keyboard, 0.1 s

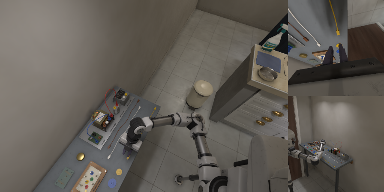R -35 877 174, -24 88 -40, 89 4 -45, 18. Base. Camera 960, 6 84 54, 100 -7 0

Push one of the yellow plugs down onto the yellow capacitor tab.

> d2 f5 s1
